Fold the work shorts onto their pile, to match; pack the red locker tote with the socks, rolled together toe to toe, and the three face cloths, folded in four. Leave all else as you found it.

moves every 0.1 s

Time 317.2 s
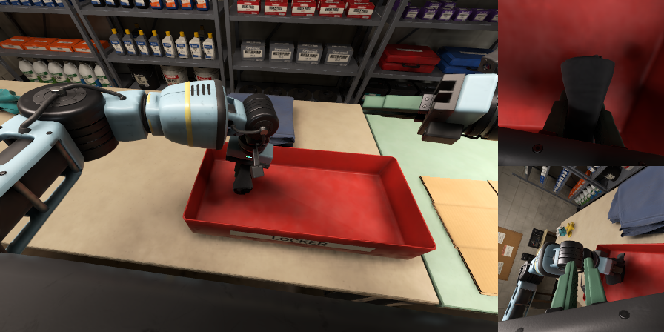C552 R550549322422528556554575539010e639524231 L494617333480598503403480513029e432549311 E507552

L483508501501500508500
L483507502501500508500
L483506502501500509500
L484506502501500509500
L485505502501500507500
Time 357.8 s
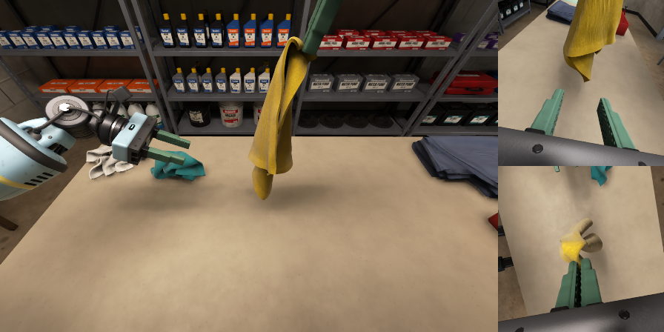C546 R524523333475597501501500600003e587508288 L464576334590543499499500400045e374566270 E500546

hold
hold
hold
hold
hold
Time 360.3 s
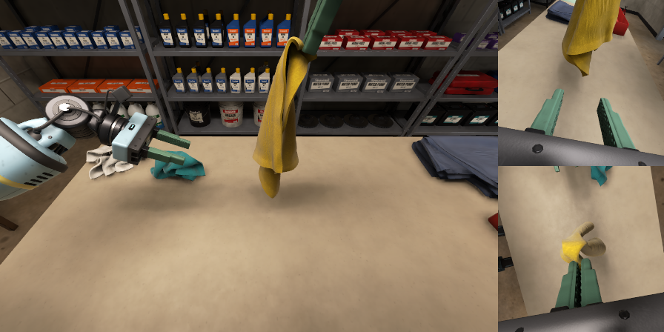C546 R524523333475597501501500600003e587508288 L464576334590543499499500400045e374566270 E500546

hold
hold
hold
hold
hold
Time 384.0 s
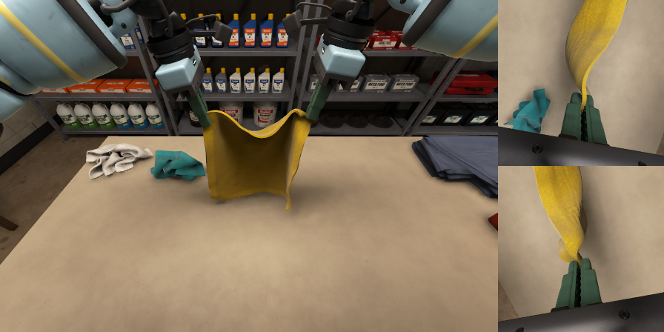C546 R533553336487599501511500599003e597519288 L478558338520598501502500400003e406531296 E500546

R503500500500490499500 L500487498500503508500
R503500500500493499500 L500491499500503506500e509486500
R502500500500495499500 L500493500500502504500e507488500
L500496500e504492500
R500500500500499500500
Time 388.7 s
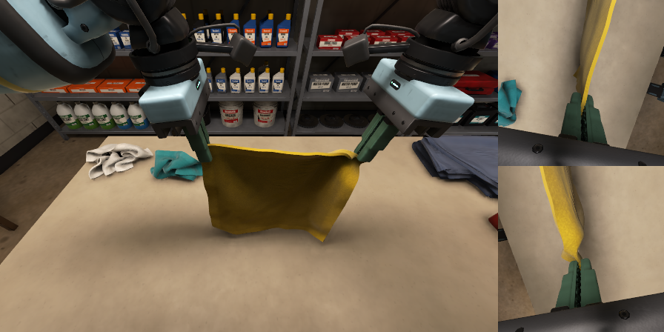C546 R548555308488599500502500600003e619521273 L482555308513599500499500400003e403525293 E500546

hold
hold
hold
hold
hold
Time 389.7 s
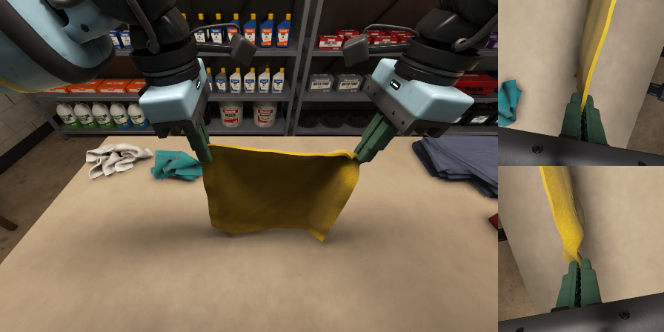C546 R547555308488599500502500600003e619521273 L482555308512599500499500400003e403525293 E500546

hold
hold
hold
hold
hold
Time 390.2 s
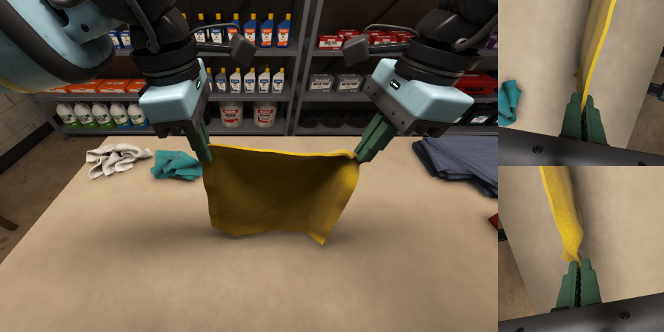C546 R547555308488599500502500600003e619521273 L482555308512599500499500400003e403525293 E500546

hold
R500505501 L500505501
R501510503 L500510503
R501516506 L499516506
R501520508 L499519509
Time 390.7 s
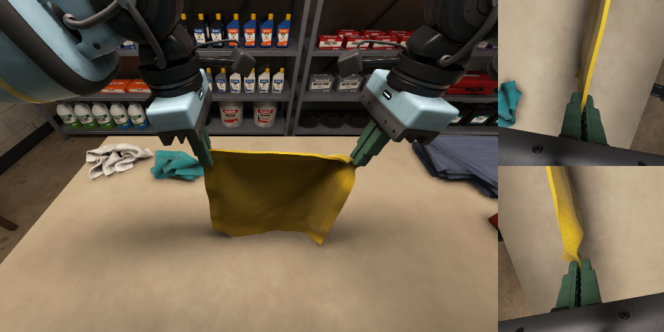C546 R548560309488599500502500600003e620523274 L482560310512599500499500400003e403527293 E500546

R500522513 L500522513
R500522517 L500522517
R500522520e497507506 L500522520
R500521521 L500521522
R500520522 L501520522501500500500
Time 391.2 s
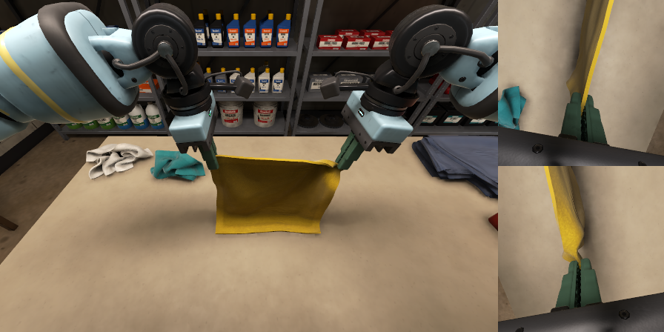C546 R548572319488599500502500600003e618528277 L482572320512599500499500400003e404534295 E500546

R500521522502500500500 L501520522
R500520522 L500520522502500500500
R500519522502499500500 L500519522502500500500
R499519523503499500500 L500518523502500500500
R500518524503500500500 L500519523502500500500
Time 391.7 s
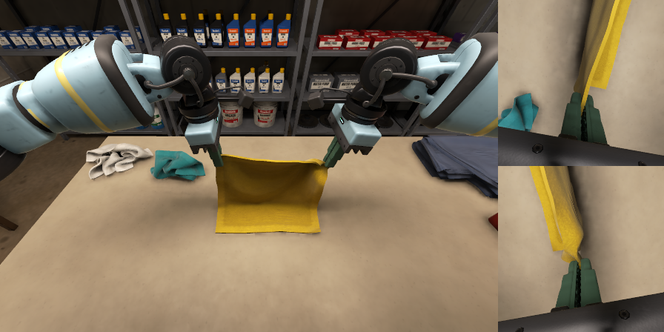C546 R548581330488599503501497600003e614533281 L482581331512599502499503400003e407539297 E500546

R500518524 L500519524502500500500
R500517524502500500500 L501517524502500500500
R500518524503500500500 L501517524503500500500
R500517524504500500500 L500517524503500500500
R500517524504500500500e490504507 L500517525503500500500
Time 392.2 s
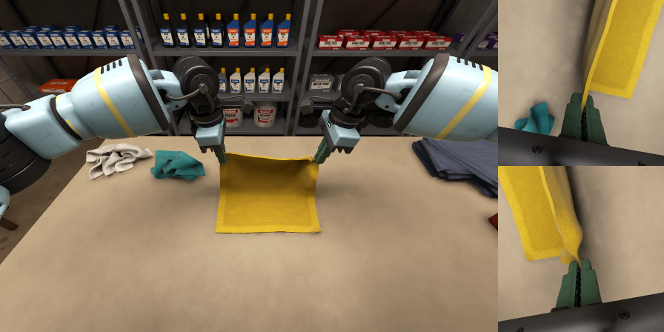C546 R548592344488599507502493600003e609538286 L483592345512599507499507400003e411544298 E500546

R500516525503499500500 L500517525504500500500
R500516526503499500500 L500516525504500499500
R500517526504500500500 L500516526503500500500
R500513527504500500500 L500514527503500500500
R500512526504500500500 L501512526504500500500
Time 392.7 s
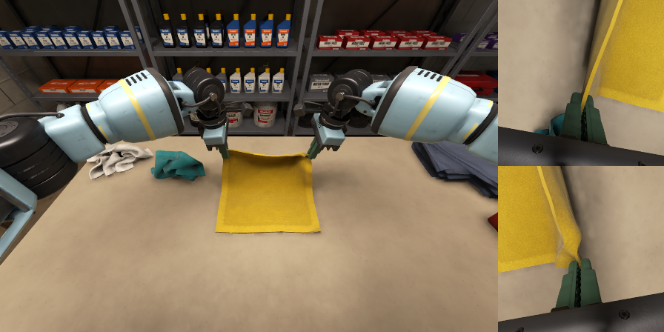C546 R549600358488599512501488599003e602542290 L483601359512599512498512401003e418548300 E500546

R500510523504500500500 L500510523504500500500
R500508520504500500500 L500508520504500500500
R500505515503500500500 L500505515
R500503511 L500503511502500500500
R500502506 L500502506
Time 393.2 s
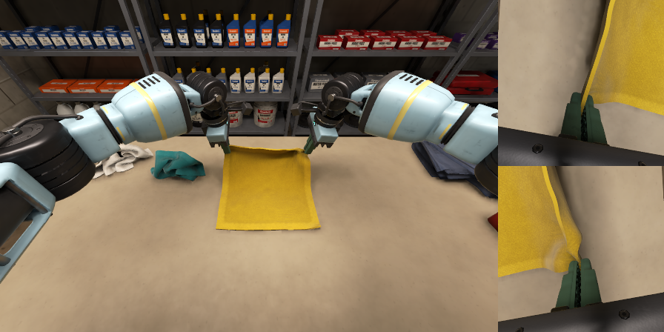C546 R549604366488598517501483599003e597545293 L483604367512598517498517401003e424550301 E500546

R500501502501500500500 L500501502
hold
hold
hold
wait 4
R500499499 L500500499
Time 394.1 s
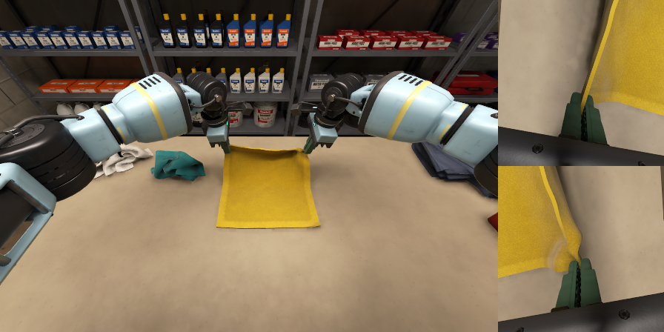C546 R549604367488598517501483599003e597545293 L483604368512598517498517402003e424550301 E500546

R500498497502500500500 L500498496502500500500
R500496493503500500500 L499495493503500500500
R500493487505500500500 L499493488505500500500
R499492483507500500500 L499493483506500500500
R499494480508500501500 L498494479507500500500e474494494
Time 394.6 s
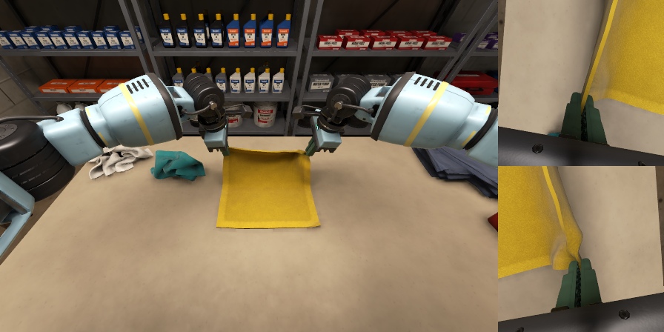C546 R548601361489596526501474597003e603543290 L482601362512596525498525403003e417549300 E500546

R499496478508500501500 L498496477508500500500
R499498476508500500500 L498498477509500500500
R499500476508499500500 L499500476509500500500
R500502475508499500500e518498486 L499502476508500499500
R500503476508500500500e516498487 L499503476508500500500
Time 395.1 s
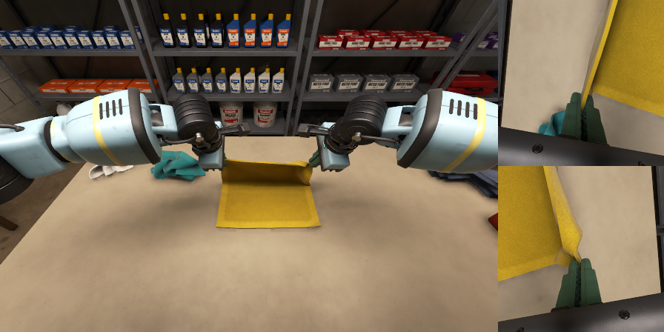C546 R548601348488591540501460591003e615543282 L481601349513591540499541409003e404548296 E500546

R499503477508500500500 L499504476508500500500
R500506477507500500500 L499505477507500500500
R500508477507500500500 L499508478506500500500
R500511478507500500500 L500511479506500500500
R500514479506500500500 L500514479506499500500
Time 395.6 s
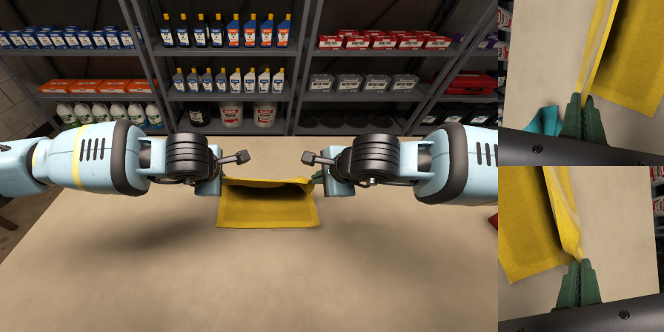C546 R548605336489585552501448585003e622545276 L481605337513585552499552415003e399551293 E500546

R500515479506500500500 L499515480506499500500
R500516480506500500500 L500516481506500500500
R500517481505500500500 L500516481505500500500e499510498
R500518482504500500500 L500517482504500500500
R500519483504500500500e503511495 L500519484504500501500
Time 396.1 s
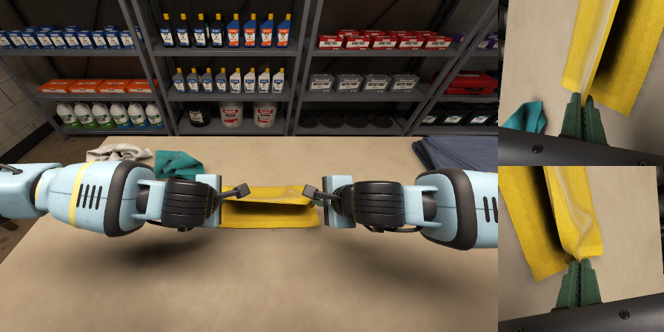C546 R547613326489580560501440580003e625552271 L481614327513579559499560420003e397557292 E500546

R500520485504500500500 L500521485504500501500
R500520488504500500500 L500521487503500500500
R500520490 L500520491502500500500
R500517493502500500500 L500517494502500500500
R500513496 L500513496
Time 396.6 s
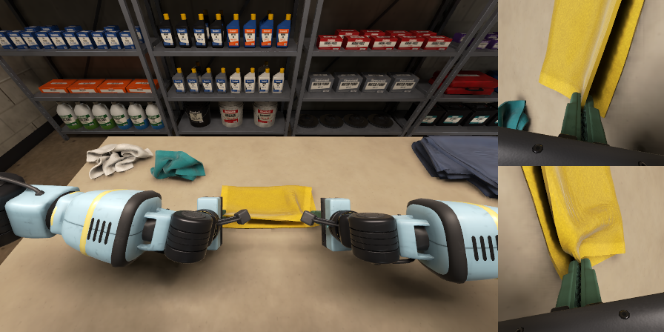C546 R547623320489577563501436577003e625559270 L481623321513576563499564423003e398565290 E500546

R500510498 L500509498501500500500
L500505499
hold
R500500500
hold
R500500500500500500510 L500500500500500500505
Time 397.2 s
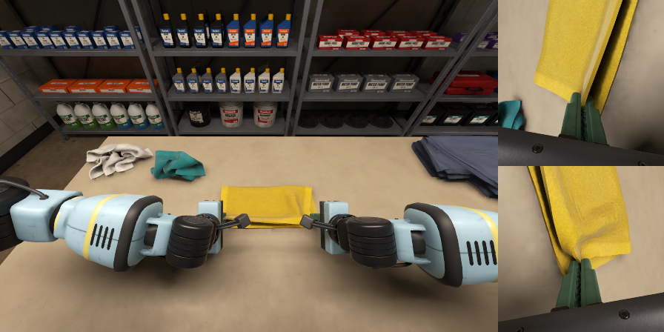C546 R547625320489576564501436577005e625561269 L481626321513576564499564424003e398567290 E500546

R501499499500500500505 L499499500
R502498499 L498498499500500500507
R503497499501500500503 L498497499
R502497499501500500515 L498497499500500500507
R501497499500500500500 L499496499
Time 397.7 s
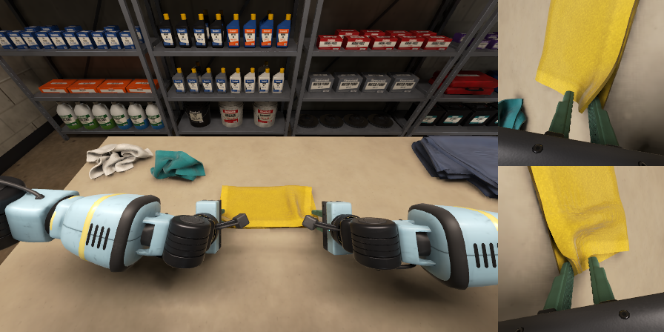C546 R548624319489576564501436576021e626560268 L480625320513576564499564423021e398566289 E500546

R501497500500500500507 L499496499500500500507
R501496500 L499496500
R500496499 L499497500
L500498500
hold
hold
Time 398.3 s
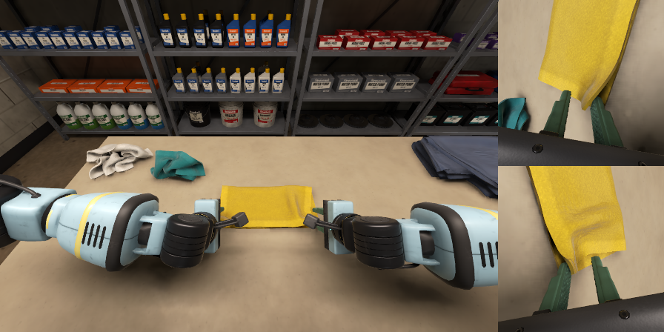C546 R548623319489576564501436576028e626560268 L480623320513576564499564423028e397565289 E500546

hold
R506500499499500500500 L495500499
R511500498 L489500497499500500503
R515499497498500500500 L485499496498500500500
R516498497497500500505e511489488 L484498497496500500503e484490493
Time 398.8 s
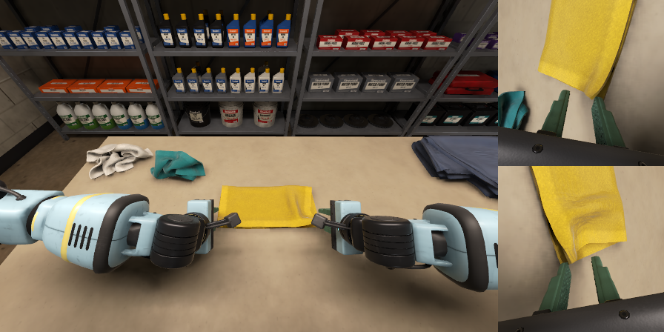C546 R552623318489577563501437578028e629558265 L476623319513577563499563423031e393565287 E500546

R513496500493500500500 L486496499493500500500e486486495
R508493502490500500507 L489493501490500500503
R505488504488500500500 L493489502488500500500
R504484504487500500500 L495484503487500500500
R503482503489500500500 L497483503489500500500
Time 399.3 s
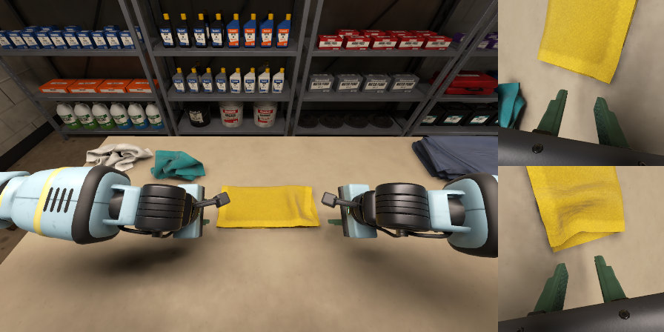C546 R557616319489588546501454589036e631550263 L470617320513588546499546411036e388556286 E500546

R502483503491500500504 L499483503491501500504
R502486503493500500500 L500486503493500500500
R501490502495500500500 L501489503495500500500
R501495501497500500500 L501495502497500500500
hold
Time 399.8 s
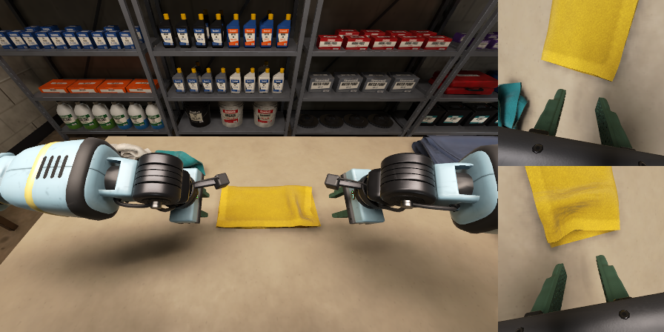C546 R558611320488592537501463593040e631546264 L470611321513592537499538407040e388551287 E500546

hold
hold
R500500501499503501500 L501500501499498499500
R499500502498506501500 L501500502498494498500
R498500503496509502500 L501499503496490498500
R498500505495512503503 L502499504495488497500e505499504
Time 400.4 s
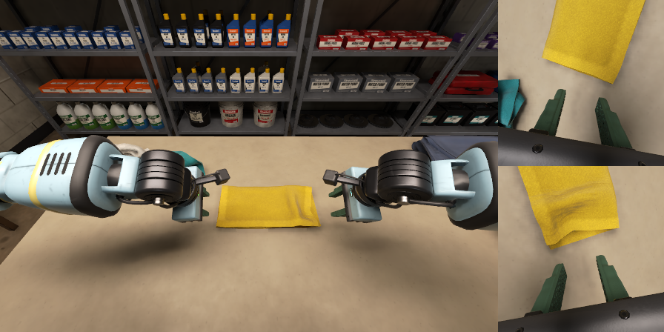C546 R557611321489593535509466593040e630546266 L471611322512593535507534406040e389551287 E500546

R498501506494515504500 L503500505494486496500e507498505
R498500506494516504500 L503500506494485496500
R497500505494516504500e493497509 L503499506494484496500
R497500505493516504500 L503500505493484495500
R496500506493516505500 L503500505493483495500
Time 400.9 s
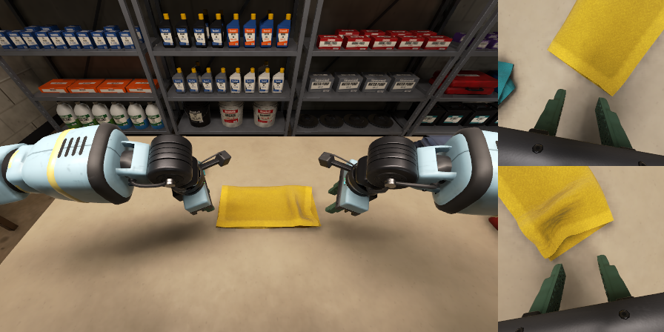C546 R556611323491595528535476590043e626545271 L472611324510595528533524409040e392551289 E500546

R496500505494516505503 L503500505493483496500
R497501505494517504500 L503500505494484496500
R496500505493517504500 L503500504494484496503
R495500504493516504500 L503500504493484496500
R495500504494516504500 L504500505493484496500
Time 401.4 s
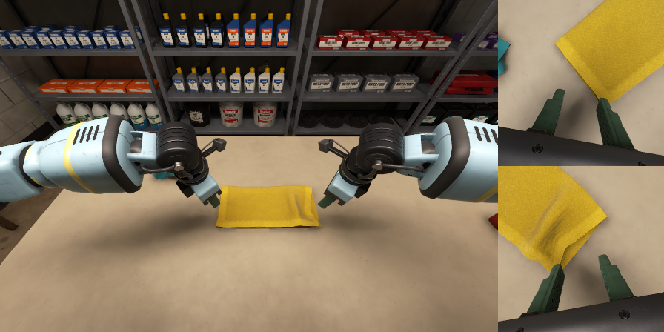C546 R554611326490598518565492575046e623546275 L474611327510598518563508423043e396553291 E500546

R496501504494516504500 L504500505494484496500
R495501504494516504503 L504501504494484496500
R494502503494517503500e493498507 L504502504494483497500
R495503504494517501500 L504503504494483498500
R495505504495517501500 L505505504495483499500
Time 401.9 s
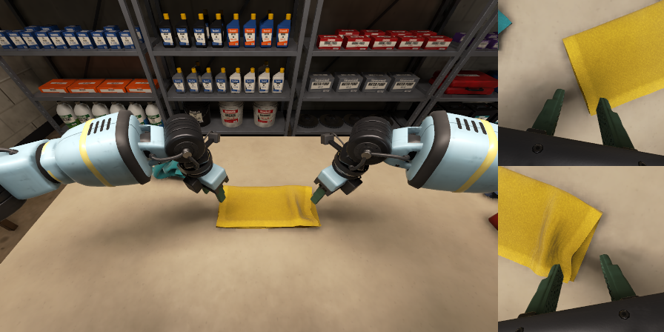C546 R551612328489599511586504552049e619546278 L476612329512599510584496446043e399555293 E500546

R495508504495517501500 L505508504495483499500
R495509504495517501500 L506509503495483499500
R494510503494517501500 L506510503494483498500
R494511503494518501500 L506511503494483498500
R494512503495517500500 L506512503495483499500
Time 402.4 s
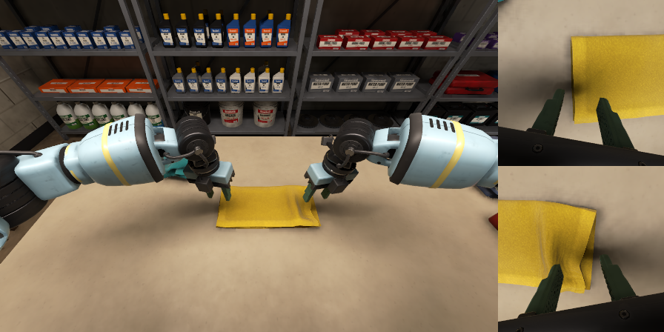C546 R549616330489599505597509524049e614549282 L479616331512599505596490473043e404559294 E500546

R494510502496515500500 L505511502495485499500
R495509501496512501500 L504508502496488499500e506502502
R497507502497509501500 L504506502497491499500
R498505501498506500500 L503505501498493500500
R499502500499503500500
